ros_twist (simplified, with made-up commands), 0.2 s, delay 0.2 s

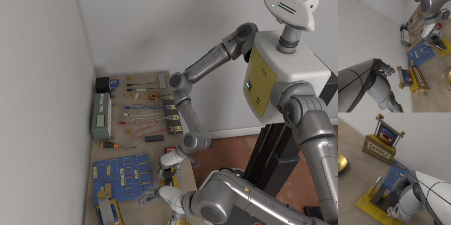R 510 140 69, 2 2 -100, 100 2 2, 35, tips 14 24 134, 26 75 135, 5 75 136, -11 46 62. L 578 434 341, 47 18 -87, -50 86 -9, 104, tips 9 10 133, 25 -112 135, 6 -113 135, -11 -113 131. Base. Camera 592 756 1109, -10 -70 -71, -99 14 0

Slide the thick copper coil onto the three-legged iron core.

right_twist: {linear: {x: 0.000, y: -0.002, z: 0.042}, angular: {x: 0.00, y: 0.00, z: 0.00}}
right_gripper: {position: 0.038}
right_thumb: {thumb_x: 0.001, thumb_y: 0.006, thumb_z: -0.003}
right_index: {index_x: 0.000, index_y: 0.000, index_z: 0.000}
right_middle: {middle_x: 0.000, middle_y: 0.000, middle_z: 0.000}
right_ring: {ring_x: -0.002, ring_y: 0.000, ring_z: 0.006}
left_twist: {linear: {x: 0.000, y: 0.000, z: 0.000}, angular: {x: 0.00, y: 0.00, z: 0.00}}
left_gripper: {position: 0.104}
left_thumb: {thumb_x: 0.000, thumb_y: 0.000, thumb_z: 0.000}
left_index: {index_x: 0.000, index_y: 0.000, index_z: 0.000}
left_middle: {middle_x: 0.000, middle_y: 0.000, middle_z: 0.000}
left_ring: {ring_x: 0.000, ring_y: 0.000, ring_z: 0.000}
cmd_vel: {linear: {x: 0.000, y: 0.000}, angular: {z: 0.00}}
